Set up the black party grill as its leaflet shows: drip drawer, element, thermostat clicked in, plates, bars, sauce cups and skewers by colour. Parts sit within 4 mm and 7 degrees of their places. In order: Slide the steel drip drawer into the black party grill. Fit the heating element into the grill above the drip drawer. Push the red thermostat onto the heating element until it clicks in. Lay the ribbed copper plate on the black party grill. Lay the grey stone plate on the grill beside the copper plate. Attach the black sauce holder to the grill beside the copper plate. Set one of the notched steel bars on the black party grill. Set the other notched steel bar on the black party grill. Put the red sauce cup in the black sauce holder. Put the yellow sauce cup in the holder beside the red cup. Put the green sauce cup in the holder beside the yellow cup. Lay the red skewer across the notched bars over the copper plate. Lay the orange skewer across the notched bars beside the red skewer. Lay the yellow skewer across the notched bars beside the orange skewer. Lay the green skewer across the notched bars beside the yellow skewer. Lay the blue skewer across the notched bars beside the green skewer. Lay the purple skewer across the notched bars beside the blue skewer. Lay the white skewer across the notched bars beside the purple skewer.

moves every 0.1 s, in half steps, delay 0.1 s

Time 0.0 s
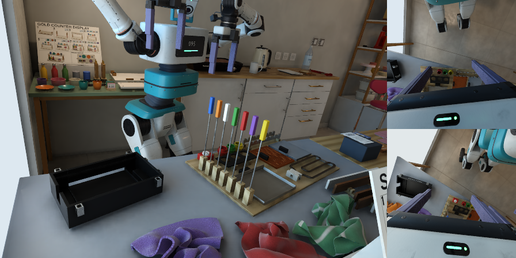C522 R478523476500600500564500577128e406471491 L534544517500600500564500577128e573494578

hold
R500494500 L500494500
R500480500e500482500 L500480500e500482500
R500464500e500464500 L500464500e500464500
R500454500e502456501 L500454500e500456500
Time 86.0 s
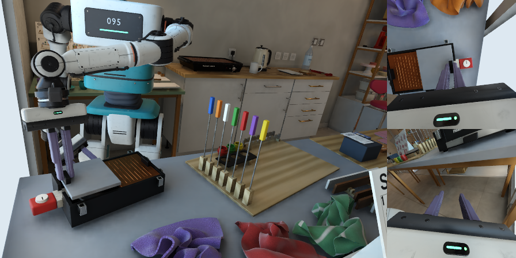C522 R425642454584539462447543427050e351580544 L432596380516597480424500435012e476520444

L502502501
L501506503
L502508501499500497500
L502508501
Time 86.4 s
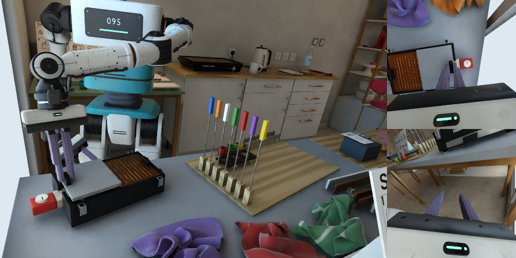C522 R425642454584539462446543427050e351580544 L432597380518596480424501435012e475521444

L501506503
L501506503
L502506501
L500506500
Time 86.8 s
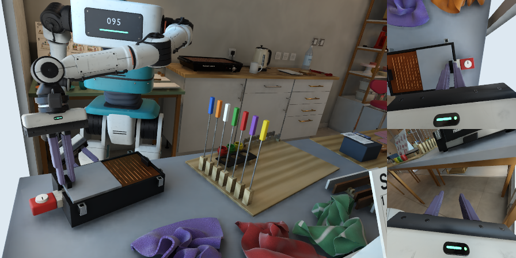C522 R425642454584539462447543427050e351580544 L432599381518596480424501435012e475522444

L499508502
L499508502500500500513
hold
hold
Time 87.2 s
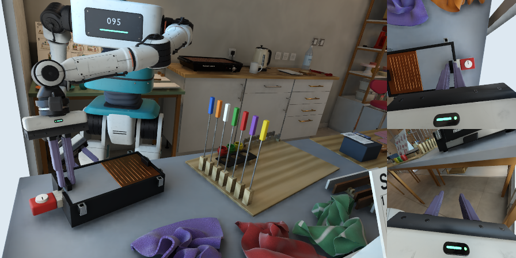C522 R425642454584539462447543427050e351580544 L432601380518596480424501435012e474523444

hold
hold
hold
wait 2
L503478499
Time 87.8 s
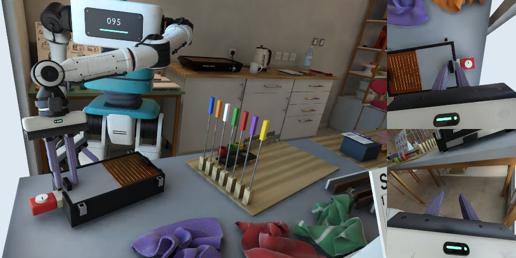C522 R425642454584539462447543427050e351580544 L432601381518596480424501435025e474523445

L506454501
L522438510
L542434523499502502500
L561432531499504502500
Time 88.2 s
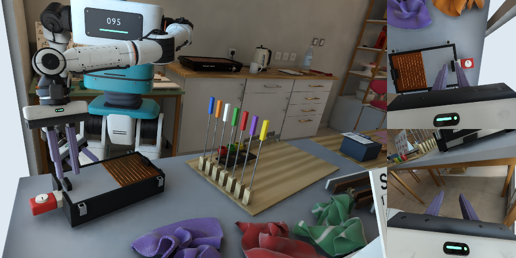C522 R425642454584539462447543427050e351580544 L435590382518596480424501435025e485516442

L572434536499504502500
L575438538499502502500
L578440541501502503500
L580444542501504503500
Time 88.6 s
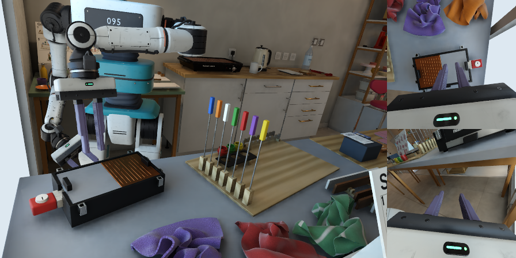C522 R425642454584539462447543427050e351580544 L449578389516596477422498437025e502511443

L581446543498504503540
L580446545499502502540
L580448545499502502540
L582452546501504503540
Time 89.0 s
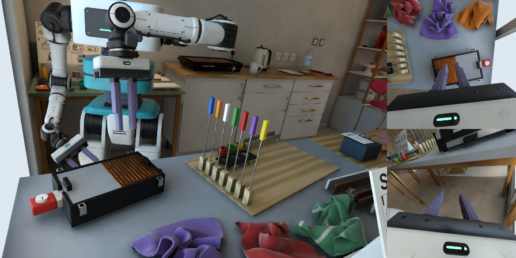C522 R425642454584539462447543427050e351580544 L467565399513596475421495440035e524505451

L584454547500504504534
L583456549
L583458549499502502500
L582460551500502504500
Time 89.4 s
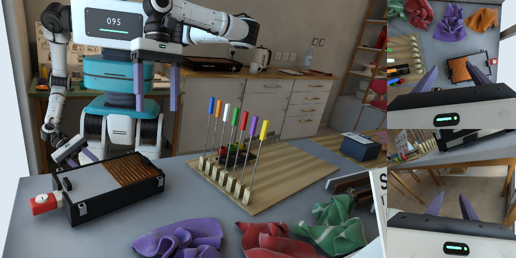C522 R425642454584539462447543427050e351580544 L485555409510596473419492442090e542502464

L584464554500502504500
L583468556500502504500
L582472558500502504500
L584478559500500504500
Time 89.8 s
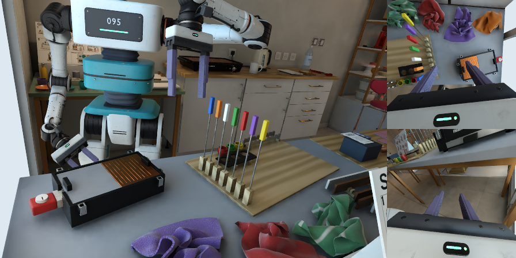C522 R425642454584539462447543427050e351580544 L505546423505596471418487444090e560503490

L584484562501500505500
L583494563501500505500
L581504564501500505500
L578518565503500506500
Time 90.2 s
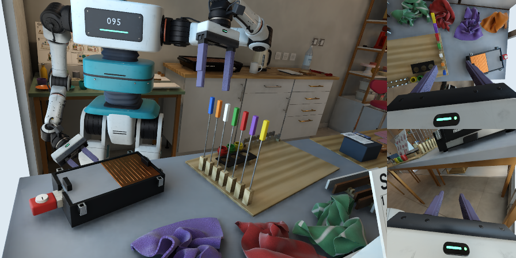C522 R425642454584539462447543427050e351580544 L522543435501596471419483444090e565506509

L576530564506498506500
L571548561510498503500
Re501500498 L563564554511498502500e488516575
L553578543513498501500
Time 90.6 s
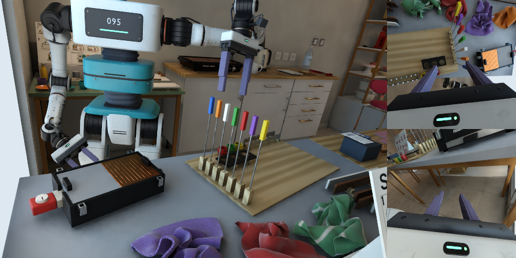C522 R425642454584539462447543427050e351580544 L540552450496597475420482443090e564511537

L544588535514500499500
L535598528515500498500
L526602522515498498500
L519604516516498496500
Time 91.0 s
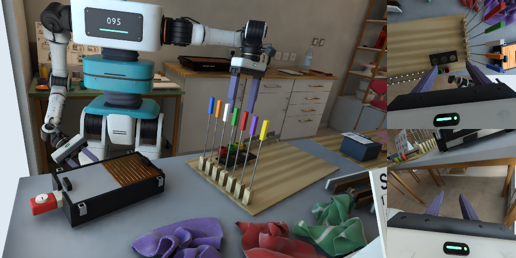C522 R425642454584539462447543427050e351580544 L548569457496599485420488441090e563511541

L515602509515498495500e509498468
L511600504514500496500e511502462
L507592504511500497500e509504457
L503572502506500497500e507502465
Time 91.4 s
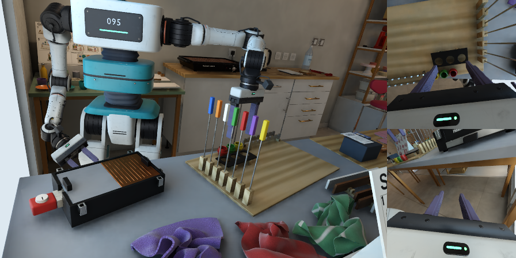C522 R425642454584539462446543427050e351580544 L552595460499600498420498439090e565510532

L502548501504500498500e505502475
L500522500e503502488
Le501500498
hold
